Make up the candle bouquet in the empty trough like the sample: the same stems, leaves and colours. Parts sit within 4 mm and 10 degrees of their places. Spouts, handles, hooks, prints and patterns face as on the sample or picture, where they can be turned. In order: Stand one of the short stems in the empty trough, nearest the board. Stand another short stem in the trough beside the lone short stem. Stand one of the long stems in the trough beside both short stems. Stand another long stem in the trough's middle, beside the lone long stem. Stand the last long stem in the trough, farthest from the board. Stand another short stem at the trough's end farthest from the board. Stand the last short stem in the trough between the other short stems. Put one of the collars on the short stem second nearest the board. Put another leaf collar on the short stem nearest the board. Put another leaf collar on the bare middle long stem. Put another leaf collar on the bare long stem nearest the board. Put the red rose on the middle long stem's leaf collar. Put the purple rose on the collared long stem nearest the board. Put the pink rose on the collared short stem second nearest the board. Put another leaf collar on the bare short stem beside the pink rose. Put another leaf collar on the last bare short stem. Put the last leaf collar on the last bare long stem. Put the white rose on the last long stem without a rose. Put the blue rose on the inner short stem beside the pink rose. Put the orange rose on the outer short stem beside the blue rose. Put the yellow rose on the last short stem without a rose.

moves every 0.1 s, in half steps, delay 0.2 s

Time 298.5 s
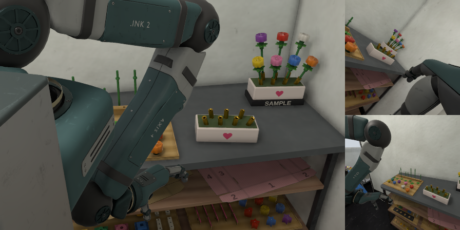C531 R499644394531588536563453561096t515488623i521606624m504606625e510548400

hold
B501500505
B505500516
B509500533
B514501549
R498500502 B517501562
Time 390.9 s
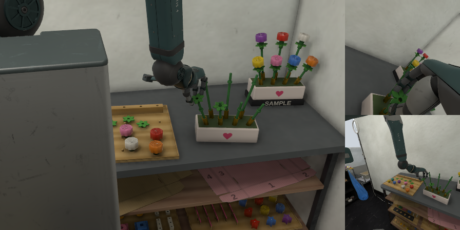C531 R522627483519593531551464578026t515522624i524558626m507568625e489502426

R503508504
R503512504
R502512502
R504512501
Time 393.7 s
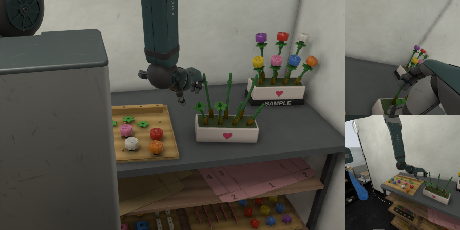C531 R512628486507592538560466572043t515518624i524576625m507576625e486503428

R398534531483478505500
R398536531481478506500
R398536531481478506500
R398540531483476505500
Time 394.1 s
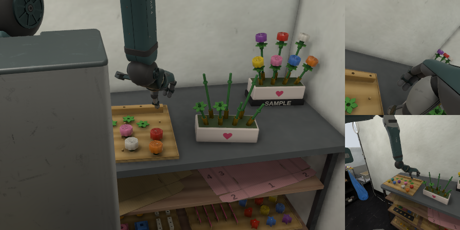C531 R491635491498596527549477584043t515518624i524576625m507576625e475505434

R398540531482478503500
R398542531482478503500
R400546531484478503500
R404548530486478501500
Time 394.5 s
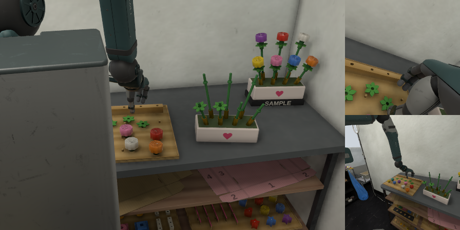C531 R470644497492599513535490593043t515518624i524576625m507576625e463510439

R417548525488482500500
R433544521492486501500
R459536512496492501500
R481526506498496500500
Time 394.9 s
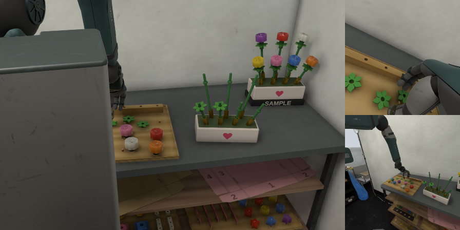C531 R454654502490599503523499597043t515518624i524576625m507576625e453519442

R494514501
hold
hold
hold
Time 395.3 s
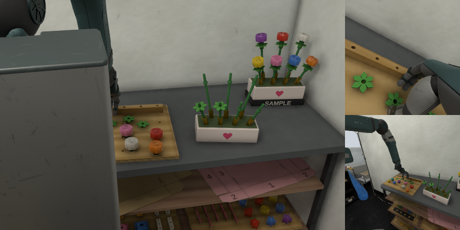C531 R451657503490599502521500598043t515518624i524576625m507576625e452523442

R500518500
R500534500t500505500i500495500m500495500
R500530500
R500512500t500505500i500495500m500495500
R500502500t500504500i500495500m500495500
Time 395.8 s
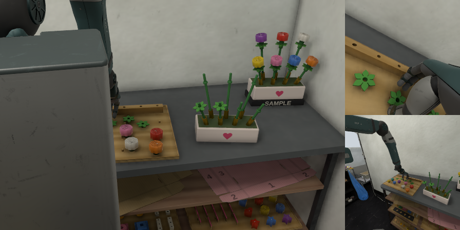C531 R451662503490599502521500598038t515521624i524573625m507574625e452527443

Rt500504500i500495500m500495500
Rt500499500i500495500m500499500
Ri500495500
Ri500495500
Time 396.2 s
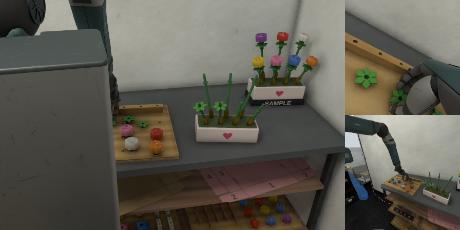C531 R451662503490599502521500598029t515524625i524567625m507569626e452528443

Ri500495500
Rt500501500i500494500
Ri500494500
Ri500493500
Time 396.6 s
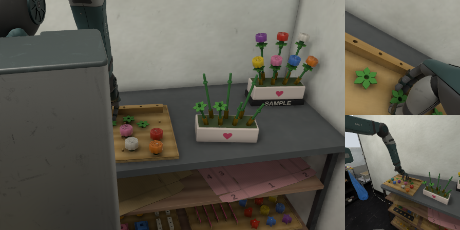C531 R451662503490599502521500598029t515522625i524562626m507570626e452528443

Rt500503499i500498499m500498499
R502498500t501506499i499498499
R504484501
R509466506500502500500t501504500
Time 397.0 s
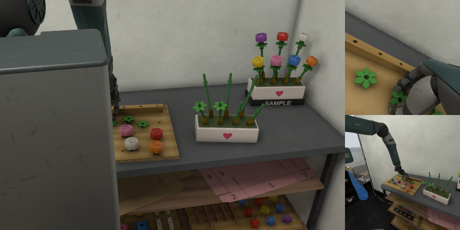C531 R451662503490599502521500598027t515522624i524559626m507569625e452528443

R532448517500506500500
R558440528500512500500
R579436534500514500500
R590436534500516500500
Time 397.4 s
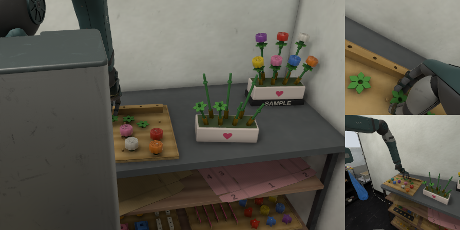C531 R456655505490599503524500597026t515522625i524559626m507569625e455520442

R595434529500516500500
R598436525500516500500
R599436520500516500500
R601438516500516500500
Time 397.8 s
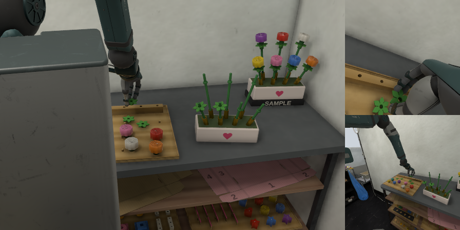C531 R474641512490599504535500594026t515523625i524559626m507569625e465512439

R603438509500516500500
R604440503500518500500
R606440499500518500500
R605442495500516500500
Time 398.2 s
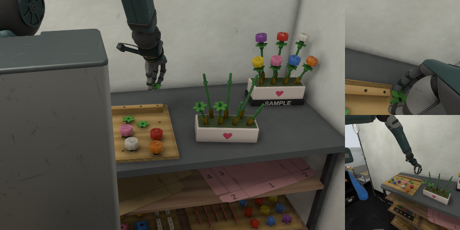C531 R494628514491599505545500589026t515523625i524559626m507569625e473505434

R606442489500516500500
R607444482500516500500
R605446475500518500500
R606452468500518500500
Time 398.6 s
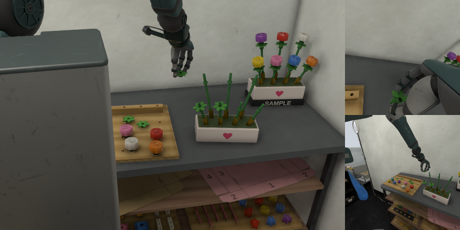C531 R515616513491599506556500583026t515523625i524559626m507569625e482499429

R605456464500518500500
R602464459500516500500
R590480457500514500500
R572498460500512500500
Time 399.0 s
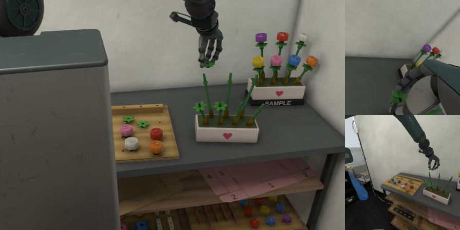C531 R537607507492599507566500575026t515523625i524559626m507569625e490496423

R542516474500508500500
R518522489
R506516497
hold
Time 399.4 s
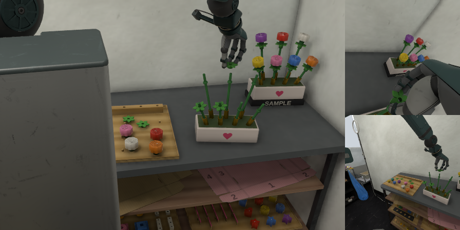C531 R549607500492599508572500570026t515523625i524559626m507569625e494498420

hold
hold
R500504500
R498508500
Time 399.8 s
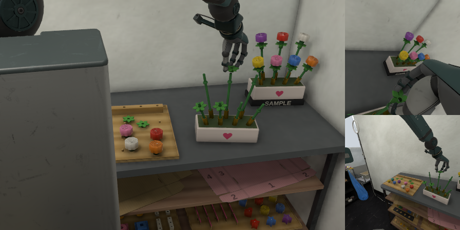C531 R549608500492599508572500570026t515523625i524559626m507569625e494498421

R498512500
R500510500
R500512500
R500514500
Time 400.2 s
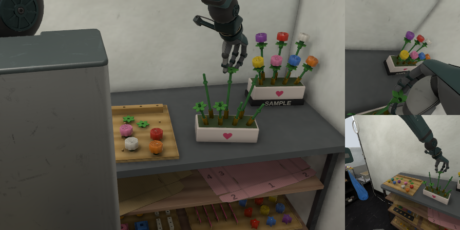C531 R549610500492599508572500570026t515523625i524559626m507569625e495500421

R498520500
R500524500
R500522500
R500516500
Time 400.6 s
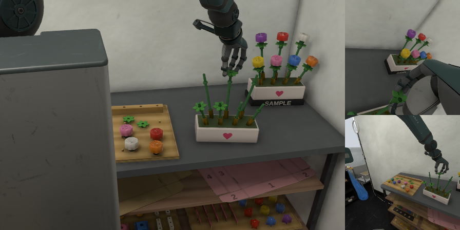C531 R549614500492599508572500570026t515523625i524559626m507569625e495503422

hold
R500502498
hold
R500500500
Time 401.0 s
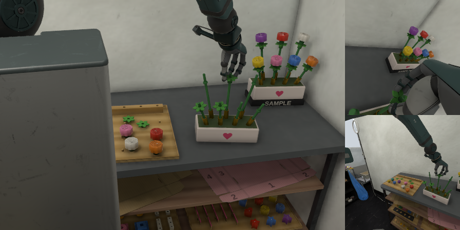C531 R549616500492599508572500570026t515523625i524559626m507569625e495504422

Rt500503499m500499500
Rt500501500i500499500m500499500
R500502500t500499500i500501500m500501500
Rt500497500i500503500m500503500
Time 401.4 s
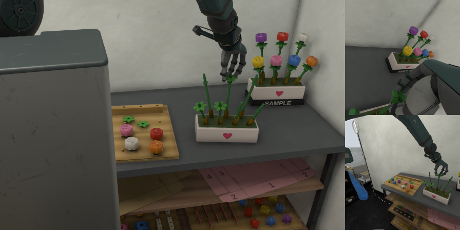C531 R549616500492599508572500570027t515522625i524559626m507569625e495504422

Rt500495500i500506500m500506500
Rt500494500i500516499m500508500
R500496500t501499500i500513499m500503500
R500478498i500508499
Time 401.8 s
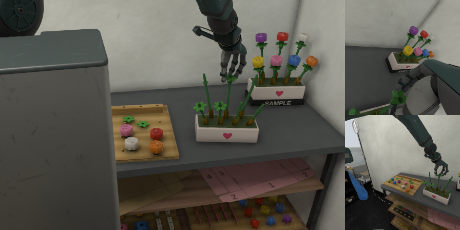C531 R549617500492599508572500570038t514517625i524567626m507575625e496505422

R498460498m500498500
R486452499500498500500t500501500
R467458500500494498500t500499500i500501500m500501500
R437474499500488498500t500499500
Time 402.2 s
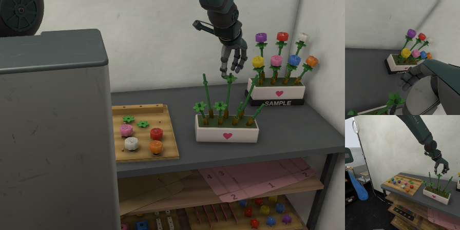C531 R548610500492599508571500570041t515518625i524575625m507574625e494499421

R410496498498484498500
R392512498498482498500
R387520496498480498500
R387526496498480498500
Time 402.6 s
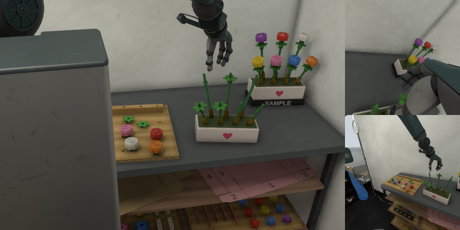C531 R532608499493600506564499577043t515518625i524576625m507576625e487491422

R390530498498478498500
R388532500497476496500
R388532498497476496500
R387534496497476496500
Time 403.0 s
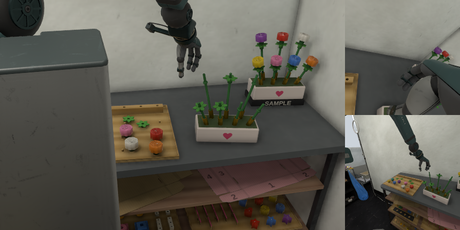C531 R509614499495600504551499586043t515518625i524576625m507576625e479489425

R390536498497476496500
R390538498497476496500
R390538498499474496500
R390540498499474496500
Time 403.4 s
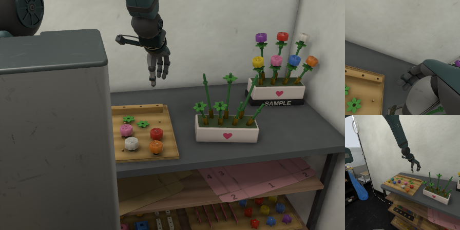C531 R487621498497600501535500594043t515518625i524576625m507576625e469491430

R390540498499474496500
R389542496499474496500
R390542498499474496500
R392544498499474496500
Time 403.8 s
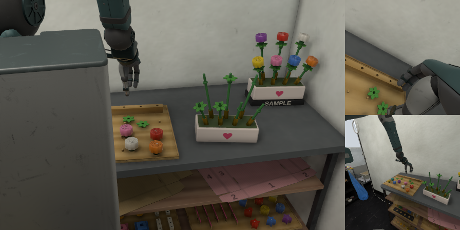C531 R465630497500600501517499599043t515518625i524576625m507576625e459496435

R392544498499474496500
R393546495499474496500
R393548495500474498500
R397554494500476498500
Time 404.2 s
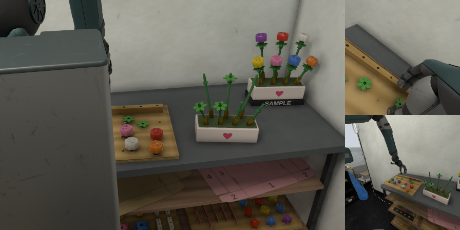C531 R444639497503600500497500600043t515518625i524576625m507576625e447503439

R402556498502476498500
R416558497502480498500
R435554498502484500500
R461544497500492500500
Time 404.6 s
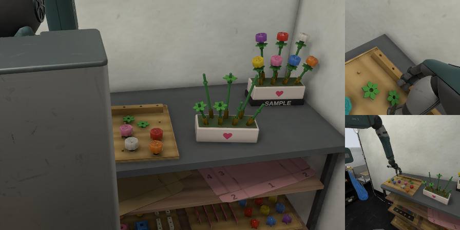C531 R425650497505600501481500598043t515518625i524576625m507576625e435514441

R484530499
R496514499
hold
hold
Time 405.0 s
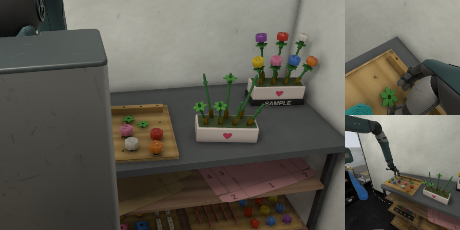C531 R420657496505600501477500597043t515518625i524576625m507576625e432521441

hold
R500520502
R500536502t500506500i500496500m500495500
R500530500
R500512500t500506500i500496500m500495500
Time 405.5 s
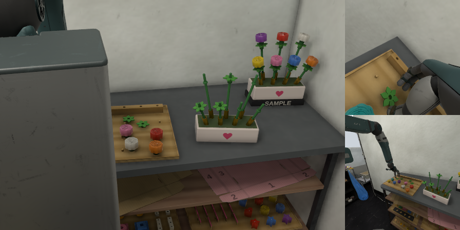C531 R420660496505600501477500597043t515518625i524576625m507576625e432524442

R500502500t500505500i500496500m500495500
Rt500505500i500496500m500495500
Rt500501500i500499500m500495500
Ri500501500m500495500
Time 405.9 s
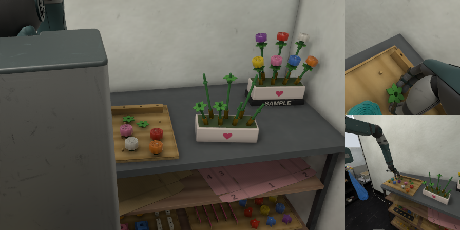C531 R420663496505600501477500597030t515525625i524571625m507569625e432526442

Rt500500499m500495500
Rm500494500
Rm500494500
Rm500494499
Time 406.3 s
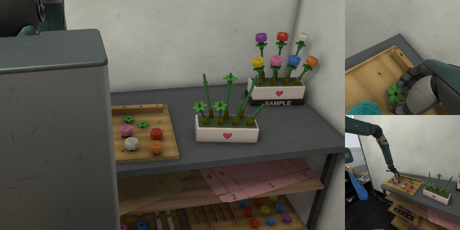C531 R420663496505600501477500597028t515524625i524572625m507563626e432526442

Rt500503500i499499500m500498499
hold
R500498498t500504500i500498500
R502484500
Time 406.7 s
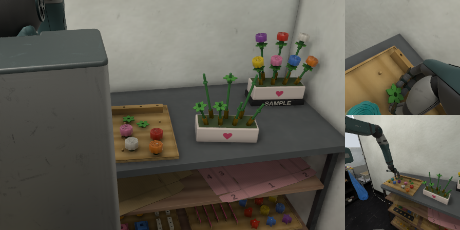C531 R420662497505600501477500597027t515524624i524571625m507561626e432526442

R508468501m500497499
R531452502502504498500
R557446502502508498500
R580444502502512498500
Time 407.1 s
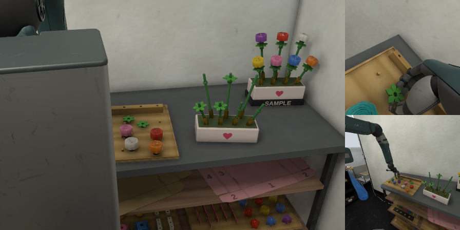C531 R421658496505600501478500597027t515524625i524571626m507562626e433520442

R592444501502514498500
R596446503501514496500
R598446502503512493500
R600448502503512493500
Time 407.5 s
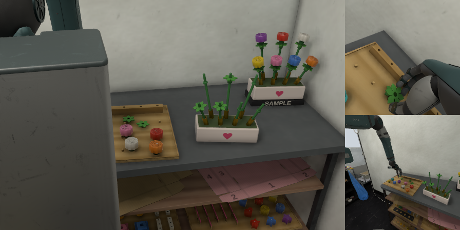C531 R437647497507600502486499599027t515524625i524571626m507561626e444509440

R602450502501514494500
R602450504501514494500
R602452504503512493500
R604452501503512493500
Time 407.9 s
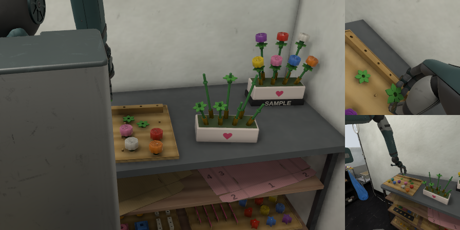C531 R457636497511599503495498600027t515524625i524571626m507561626e455500437

R604452501501512494500
R604452503501512492500
R604454503501510492500
R602454502501512492500
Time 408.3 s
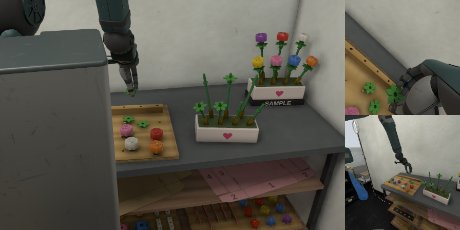C531 R478626497516599503504496600027t515524625i524571626m507561626e465493432

R604454501501512494500
R604456501501512494500
R604456503501512494500
R606460501499512494500
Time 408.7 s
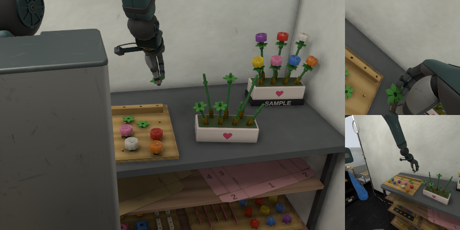C531 R499616498521598502512495599027t515524625i524571626m507561626e474488427

R604464501499510494500
R594472501499510496500
R577484500501510496500
R551502499
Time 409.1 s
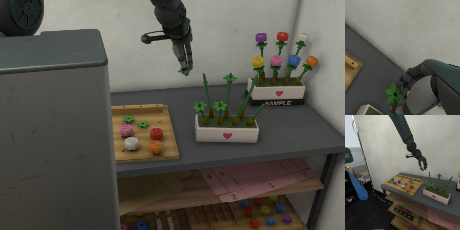C531 R520608498525597500519495598027t515524625i524571626m507561626e481487423

R524514500
hold
R502504500
R500500500500500500500
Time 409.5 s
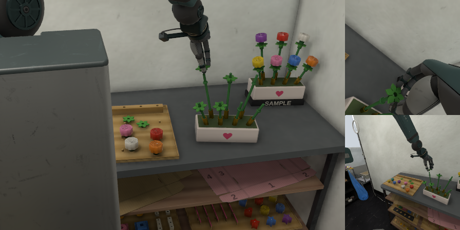C531 R529609498526597500523494597027t515524625i524571626m507561626e484490423

hold
hold
R500504500
R500508498500502502500
